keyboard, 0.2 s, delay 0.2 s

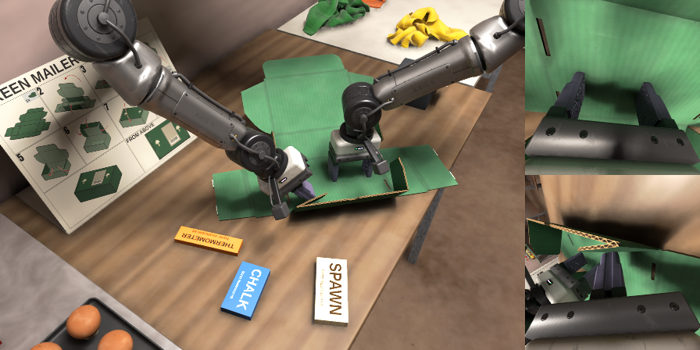R 83 635 623, 66 75 10, -74 66 -13, 0. L 188 662 713, 0 100 0, -99 0 -17, 69. Base. Camera 1476, -1 69 73, 100 1 0

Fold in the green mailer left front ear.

R> a12 r6 w7
